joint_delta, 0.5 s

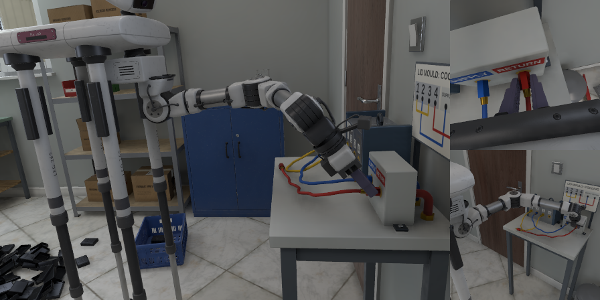R joints 1 96 95 73 120 79 -81, 867 -375 73, 62 2 -79, 3 -100 0, 18. Torso joints 600. Base. Camera 719 -1110 380, -22 94 -27, 98 20 -8

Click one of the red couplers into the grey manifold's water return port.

R502495505473515478513482 B500500500
